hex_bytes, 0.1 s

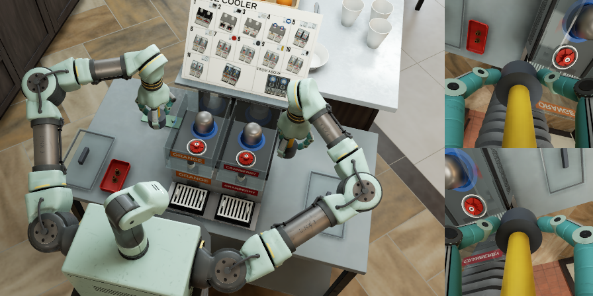R 242 1129 749, 0 100 1, 45 1 -89, 51, tips 0 -34 146, 29 17 146, -29 16 146. L -156 1131 848, 0 100 0, 82 0 57, 51, tips 0 33 147, 28 -17 147, -30 -17 147. Base. Camera 1512, 3 84 54, 100 -4 0

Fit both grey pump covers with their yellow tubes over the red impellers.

74971581B800800800BF380080080080080080080080080074B8E4826800800800BF6800800800800800800800800800800800800
